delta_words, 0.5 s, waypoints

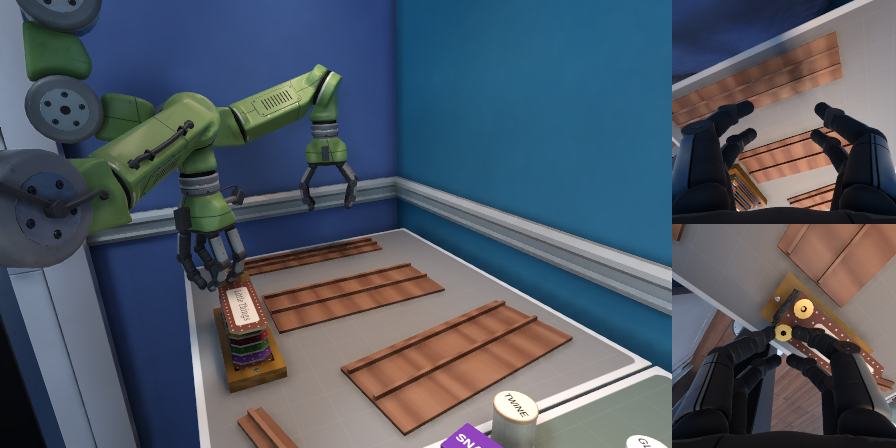R -219 290 623, 0 100 0, 88 0 -47, 15, tips 18 -16 146, 18 15 146, -18 10 144, -18 -11 144. L -29 247 918, 0 100 0, 100 0 -2, 67, tips 18 42 147, 18 -42 146, -18 -42 147, -18 42 147. Base. Camera 386, -2 31 95, 100 5 0

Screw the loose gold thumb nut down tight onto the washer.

R left 9 away 16 cw 63 close 15t501512496i500485495m500490496r500510496 L right 0 open 1t500500500i500500500m500500500r500500499
